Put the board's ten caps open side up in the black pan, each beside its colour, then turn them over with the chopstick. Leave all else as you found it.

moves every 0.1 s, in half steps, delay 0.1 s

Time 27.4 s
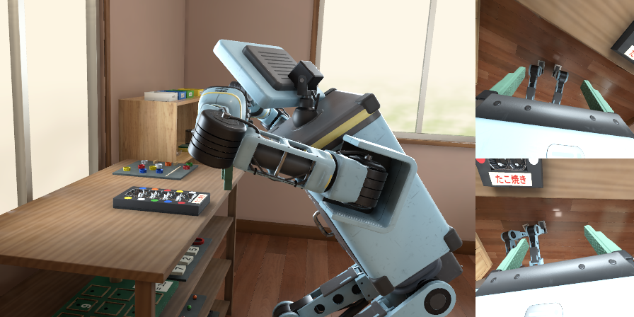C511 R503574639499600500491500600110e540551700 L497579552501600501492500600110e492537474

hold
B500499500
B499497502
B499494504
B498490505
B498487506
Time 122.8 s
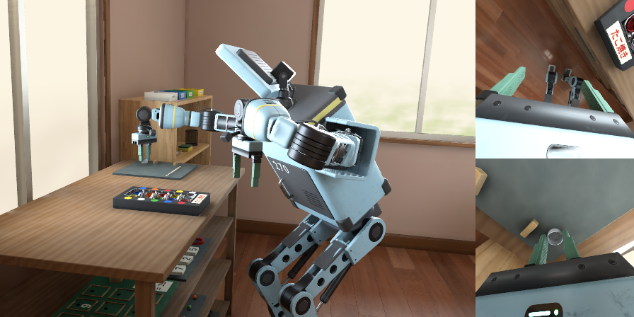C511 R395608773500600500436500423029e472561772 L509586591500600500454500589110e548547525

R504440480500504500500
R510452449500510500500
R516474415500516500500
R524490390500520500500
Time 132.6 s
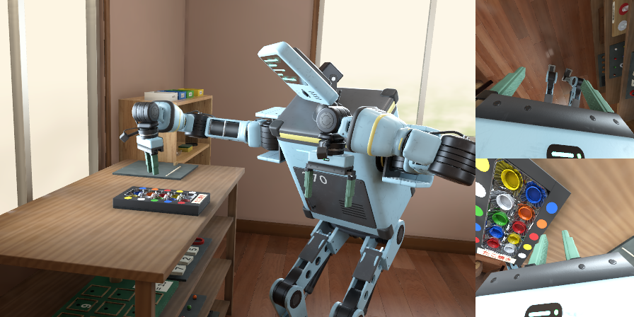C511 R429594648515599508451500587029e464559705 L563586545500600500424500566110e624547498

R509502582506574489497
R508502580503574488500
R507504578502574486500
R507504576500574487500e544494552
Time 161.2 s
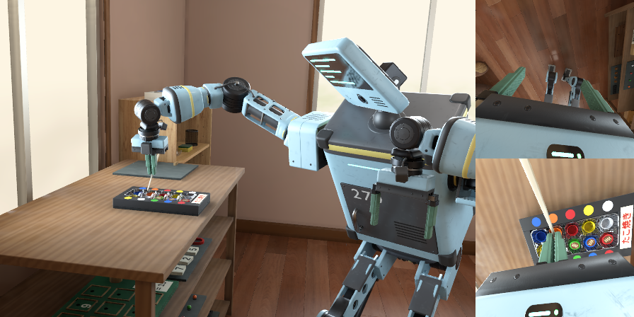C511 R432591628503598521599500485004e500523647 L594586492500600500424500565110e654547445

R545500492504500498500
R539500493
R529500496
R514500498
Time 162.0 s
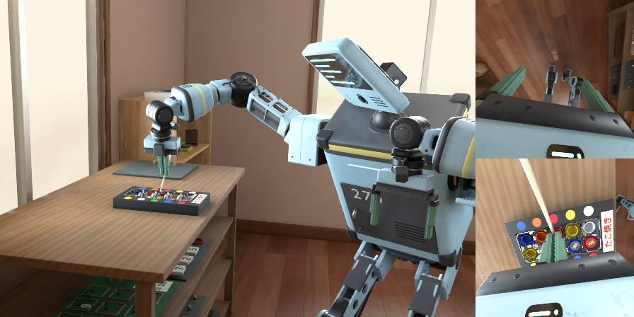C511 R441591627504597523599500485004e504519651 L594586492500600500424500565110e654547445

R503502488521500497500
R504502485522500496500
R504502485521500497500
R504506489517500499500
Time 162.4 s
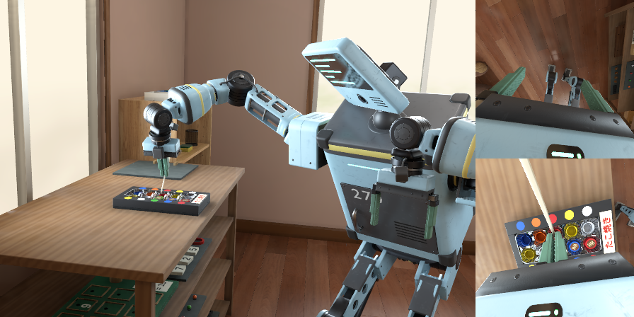C511 R442591624506593536599500485004e501517642 L594586492500600500424500565110e654547445

R502510495513500499500
R501510497
R498504501498500501500
R489494509487500501500
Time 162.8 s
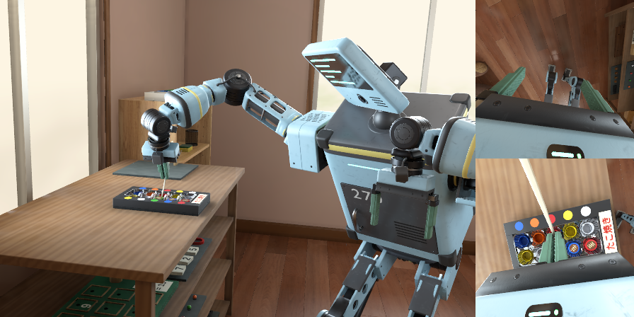C511 R442593622507590543599500485004e499517639 L594586492500600500424500565110e654547445

R479486516479500503500
R458488519478500504500
R445494519481500502500
R452500515486500502500
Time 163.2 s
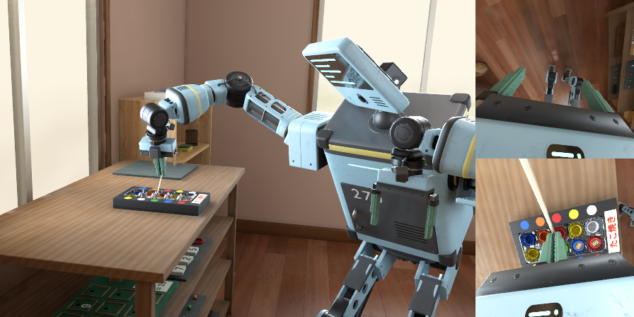C511 R436590626505595530599500484004e499522645 L594586492500600500424500565110e655547445

R470502512490500502500
R485502507
hold
R500500500
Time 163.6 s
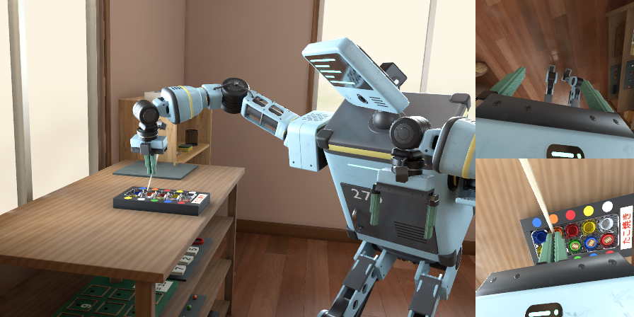C511 R430591628504597524599500484004e498525645 L594586492500600500424500565110e655547445

hold
R500502500
R501520497e498502496
R500536496e497508497
R501536497496500502500e496514506
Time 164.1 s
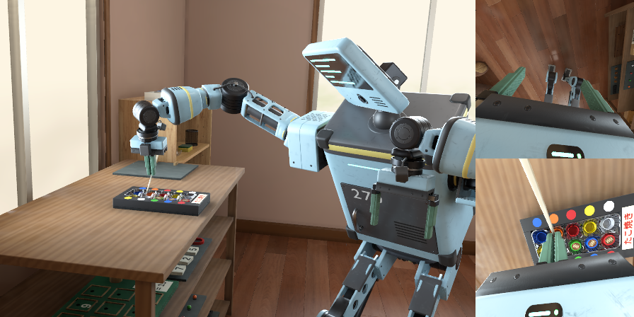C511 R430594628504597524599500484004e497525644 L594586492500600500424500565110e654547445

R500528500494500501500e500516513
R500518500492500502500e501510513
R499512498492500502500e503508512
R500510496487500501500
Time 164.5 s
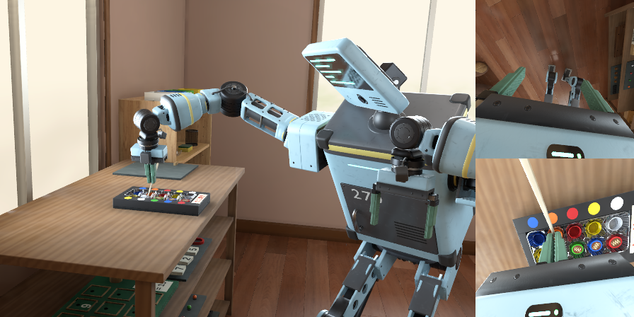C511 R430599628503598519599500484004e497528647 L594586492500600500424500565110e654547445

R499510494481500502500
R500508491486500502500
R499504489494500501500
R497500488502500499500
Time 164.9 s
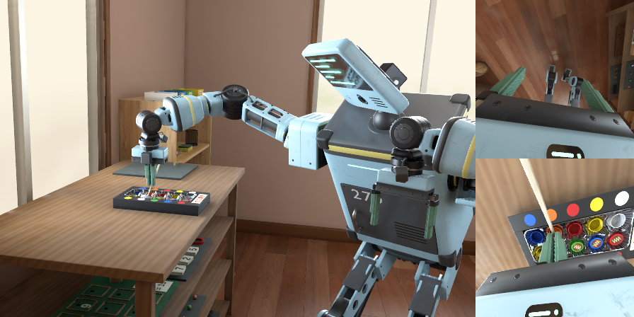C511 R430601626501600509599500484004e498530651 L594586492500600500424500565110e654547445

R498496490506500499500
R500486500517500499500
R502474508523500498500
R502462514525500497500
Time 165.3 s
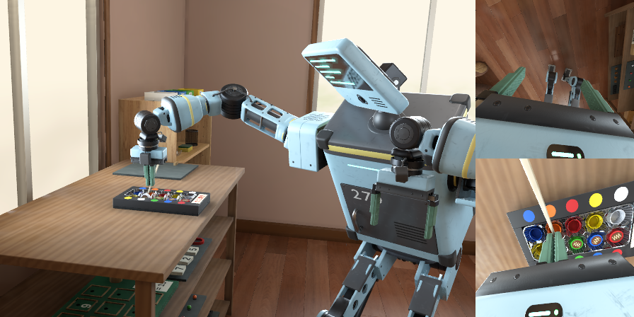C511 R430599625503598518599500484004e497527645 L594586492500600500424500565110e654547445

R502456519524500495500
R499460503524500495500
R494468478527500496500
R493482457525500497500
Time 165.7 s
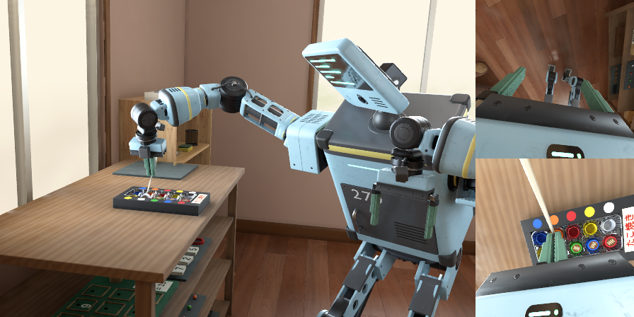C511 R430590626505593535599500484004e495522635 L594586492500600500424500565110e654547445

R492498449519500498500
R495512465512500497500
R498518486
R502512508
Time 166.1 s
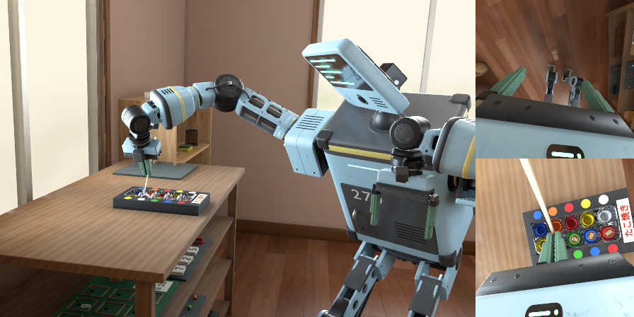C511 R429591618508588547599500484004e491522624 L594586492500600500424500565110e654547445

R505502524496500502500
R505498531
R504498529
R504506522497500499500
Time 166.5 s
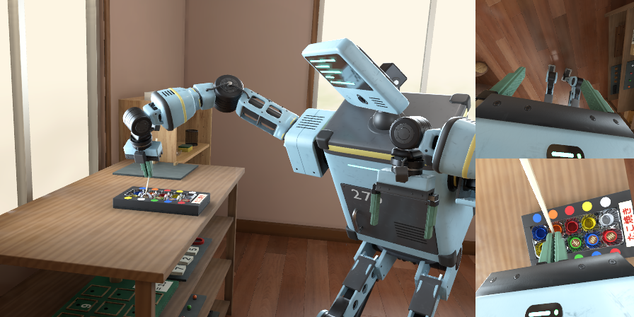C511 R429591623507589546599500484004e493522630 L594586492500600500424500565110e654547445

R503512516494500501500
R500510509494500501500
R500504504494500501500
R497492503487500501500
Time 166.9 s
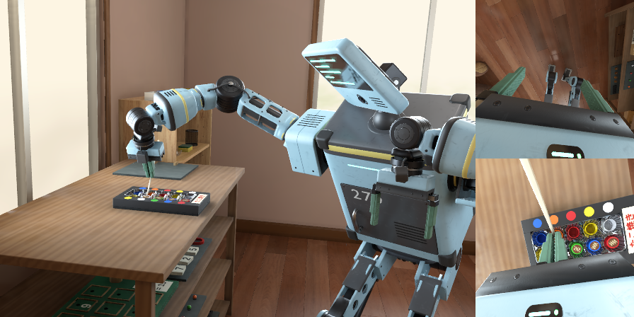C511 R430593626507590542599500484004e494523634 L594586492500600500424500565110e654547445

R490484507482500504500
R466486513479500503500
R447494518481500502500
R453502517486500502500
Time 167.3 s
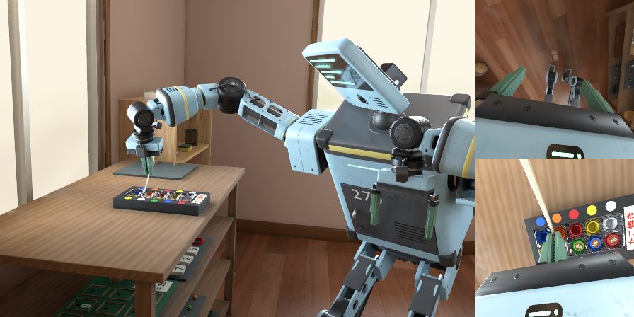C511 R425590628505595530599500484004e493527637 L594586492500600500424500565110e654547445

R470504512490500502500
R485500507
hold
hold
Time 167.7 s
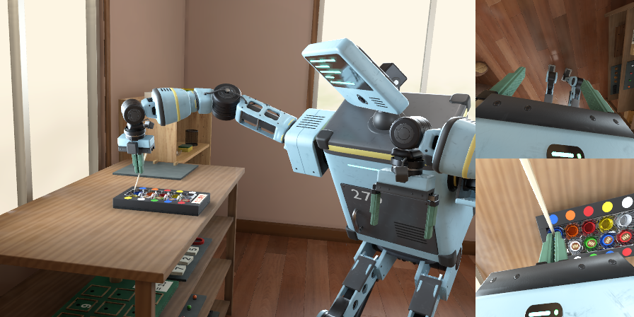C511 R419591630504597524599500484004e491530636 L594586492500600500424500565110e654547445

hold
R501520497
R500540496
R501540497498500501500
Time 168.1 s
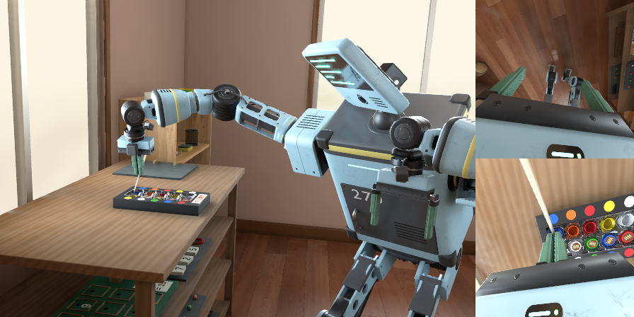C511 R419595630504597524599500484004e491531636 L594586492500600500424500565110e654547445

R499528498495500503500
R502518499494500501500
R501512497492500502500e502502510
R497508495486500502500e504502514
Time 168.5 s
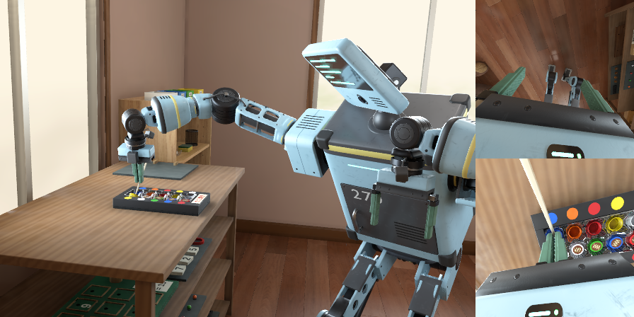C511 R419599629503598519599500484004e491533638 L594586492500600500424500565110e654547445

R499508494481500502500e506510523
R498508492486500502500
R499506489
R499500487502500499500
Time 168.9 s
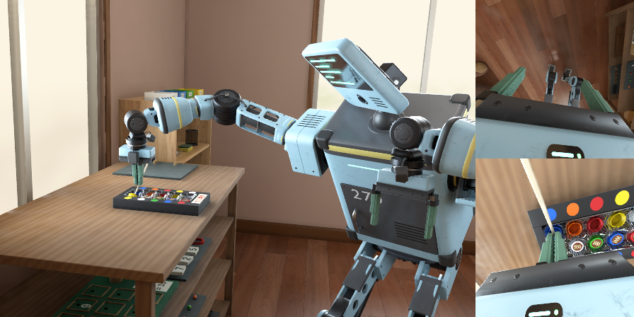C511 R419601627501600510599500484004e492534641 L594586492500600500424500565110e654547445

R498496492506500499500
R499486498515500500500
R501474506523500498500
R503462516526500495500
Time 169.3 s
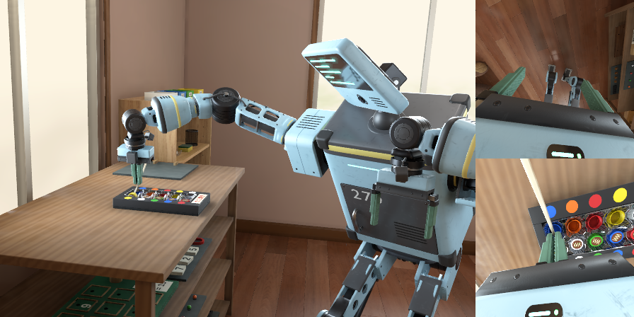C511 R419598627502598521599501484004e491531636 L594586492500600500424500565110e654547445

R502456519524500495500
R499460503525500497500
R495468480527500496500
R493484457524500495500
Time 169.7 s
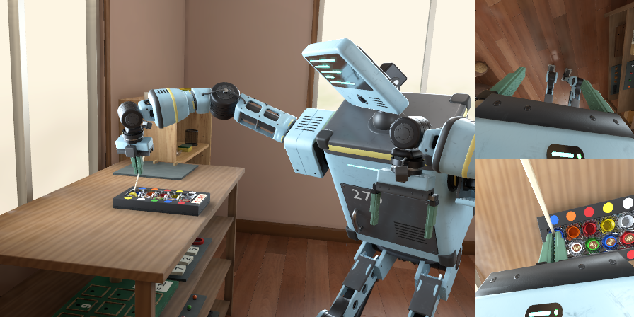C511 R419590627506592539599501484004e489528626 L594586492500600500424500565110e654547445

R491496447521500497500
R494510463513500499500
R498518486504500500500
R501512511
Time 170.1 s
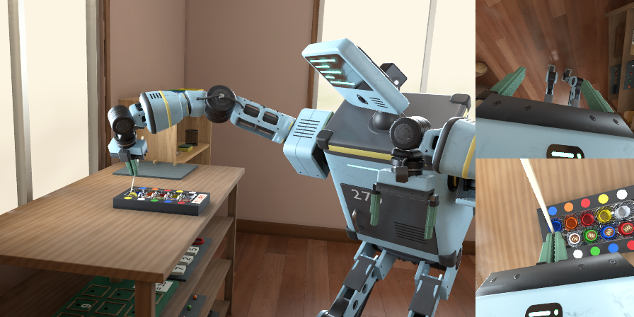C511 R418591619507587548599501484004e487531615 L594586492500600500424500565110e654547445

R504502522497500499500
R504498529
R504500529498500501500
R505506524496500502500
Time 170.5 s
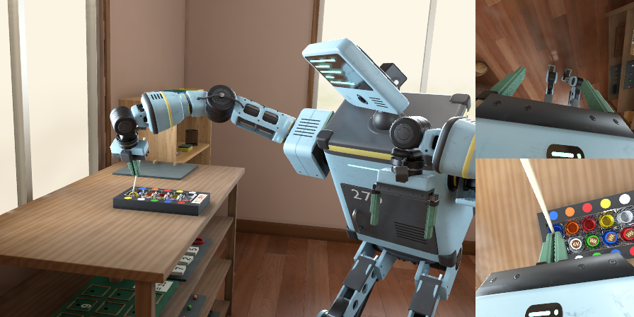C511 R418591625507588547599500484004e487530620 L594586492500600500424500565110e654547445

R503510516494500501500
R502510508494500501500
R500506504492500502500
R502494504487500501500
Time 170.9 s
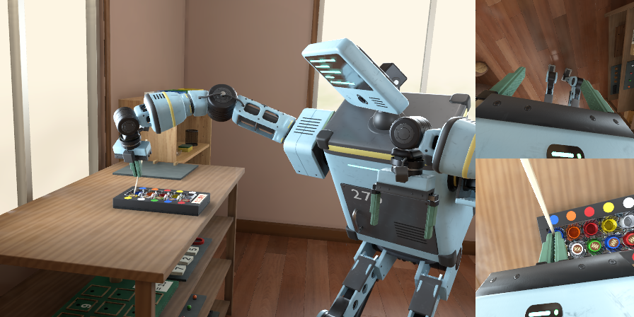C511 R419593627506590542599501484004e488530625 L594586492500600500424500565110e654547445

R503484505481500502500
R503488512475500503500
R502496514475500503500
R501500511484500503500
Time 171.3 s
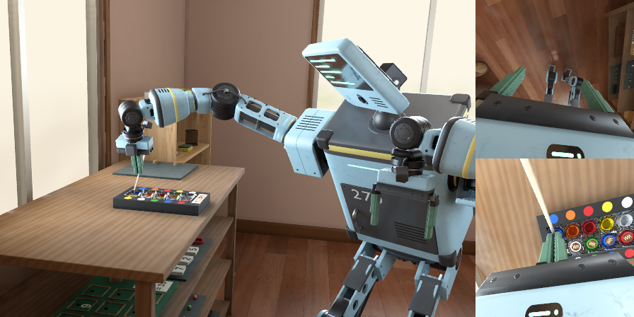C511 R419591630504596527599500484004e491529634 L594586492500600500424500565110e654547445

R499500503
hold
hold
R499498498499490498500
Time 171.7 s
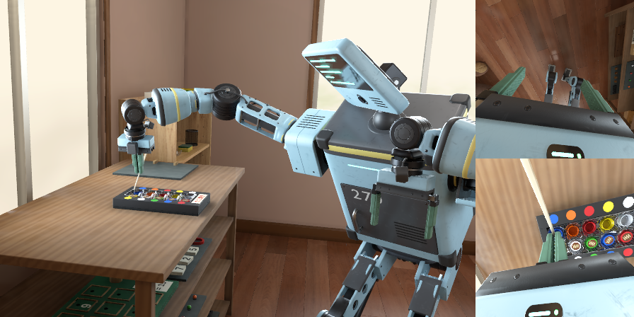C511 R419591630503597524599500484004e492529636 L594586492500600500424500565110e654547445

R497494495497476499500
R496490491493458499500e511492519
R497486488490442498500e515492528
R497488488490432498500e514496531
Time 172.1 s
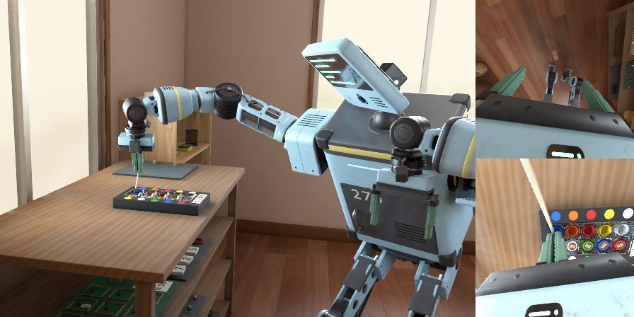C511 R419589628497598520599500515004e493528640 L594586492500600500424500565110e654547445

R496492486495430498500e511504528
R496496486497430499500e508508527
R496498486499428498500
R496500486499428498500
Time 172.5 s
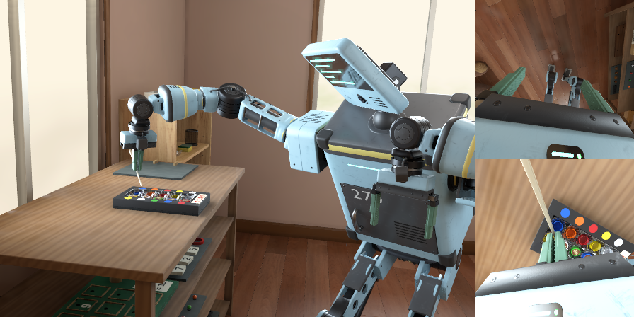C511 R418587626489598514578500563004e496529646 L594586492500600500424500565110e654547445

R496500486499428498500
R496500486499428498500
R496500486499428498500
R498500486500428500500
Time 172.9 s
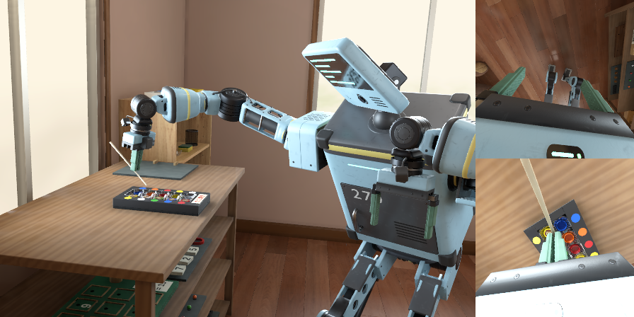C511 R417587623484599506533500594004e497533650 L594586492500600500424500565110e654547445

R500500485500428500500
R499500487500428500500
R499502487499428498500
R499502487499428498500
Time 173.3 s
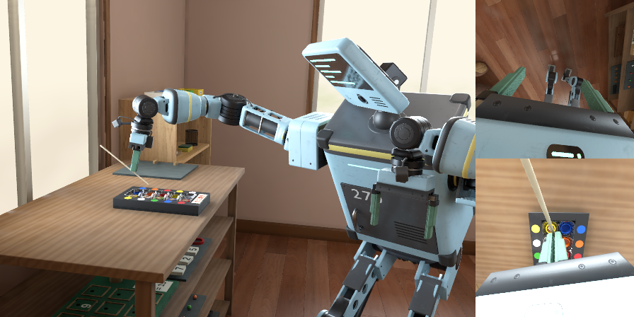C511 R417587620483598496479500598004e497537652 L594586492500600500424500565110e654547445

R500500487500428500500
R500500487500428500500
R500500487500428500500
R500504487498430501500
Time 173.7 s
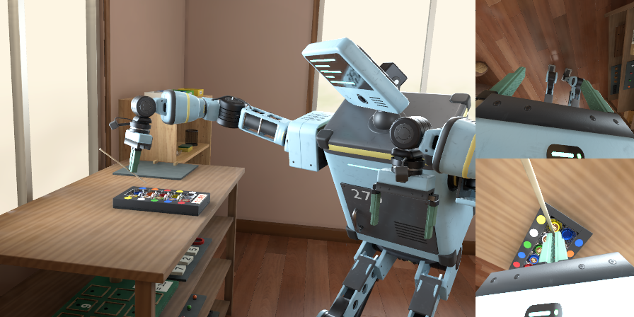C511 R417587617487598488432500573004e495539651 L594586492500600500424500565110e654547445

R500508487496430502500
R500514487493432503500
R500514487491436504500
R500512491492452502500
